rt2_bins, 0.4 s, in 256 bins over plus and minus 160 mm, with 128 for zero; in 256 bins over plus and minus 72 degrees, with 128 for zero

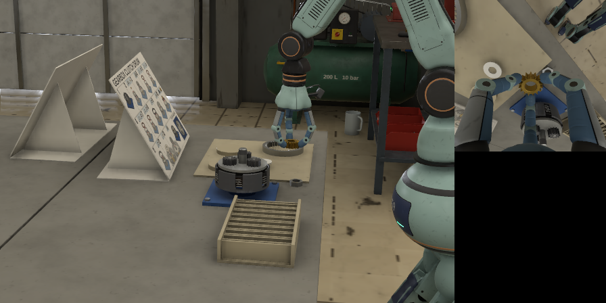R 315 -145 98, 1 -1 -100, -6 100 -1, 35, tips 0 -24 146, 23 13 146, -22 14 146. Base. Camera 548 1740 644, -3 -96 -29, -100 3 1

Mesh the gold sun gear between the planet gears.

0 176 174 163 128 128 167 218 128 128 128 128 128 128 128 128 128 128 128 128
